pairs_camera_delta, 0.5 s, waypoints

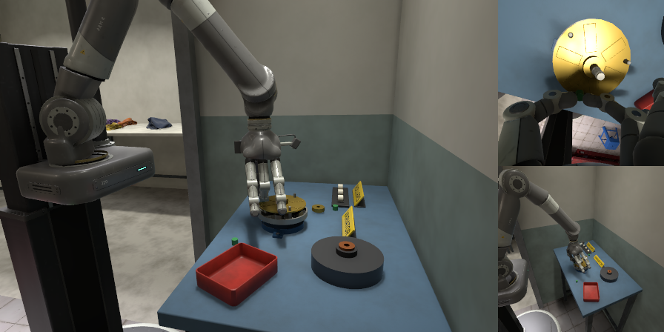R 34 83 803, 4 98 19, 8 19 -98, 7, tips 0 -18 157, 30 118 162, 0 13 159, -30 118 163. Base. Camera 361, -4 -96 -26

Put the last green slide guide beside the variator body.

position x=+0 y=-9 z=-2 grip=-7 thumb thumb_x=+0 thumb_y=+17 thumb_z=-9 index index_x=+0 index_y=-15 index_z=+10 middle middle_x=+0 middle_y=-26 middle_z=-17 ring ring_x=+0 ring_y=-13 ring_z=+9 | base forward=+0 left=+0 turn_left=+0.0
